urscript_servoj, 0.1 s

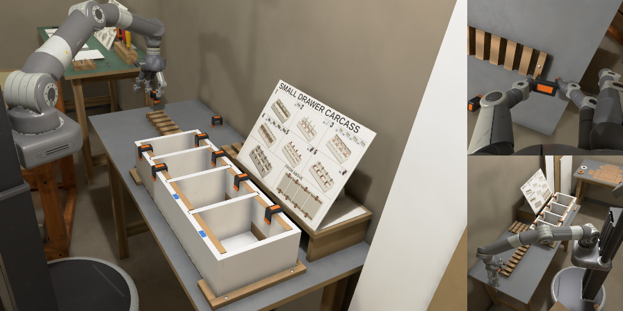R joints -34 63 -22 53 -13 92 -98, 689 266 105, -13 -14 -98, 3 99 -15, 39, tips 0 -31 175, 30 106 171, 0 31 178, -30 99 175. Torso joints 762. Base. Camera -378 -1221 835, 64 58 -50, 69 -72 5
servoj([-0.5969, 1.0955, -0.3778, 0.9218, -0.2234, 1.6133, -1.7080])
rq_move(190)
set_thumb([0.000, -0.031, 0.175])
set_index([0.030, 0.106, 0.171])
set_middle([0.000, 0.031, 0.178])
set_ring([-0.030, 0.099, 0.175])
set_torso([0.762])
set_base([0.000, 0.000, 0.0000])

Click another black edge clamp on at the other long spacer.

servoj([-0.6082, 0.9610, -0.4092, 1.1519, -0.1805, 1.5205, -1.6501])
rq_move(215)
set_thumb([0.000, -0.004, 0.165])
set_index([0.030, 0.102, 0.173])
set_middle([0.000, -0.012, 0.159])
set_ring([-0.030, 0.098, 0.175])
set_base([0.000, 0.000, -0.0002])
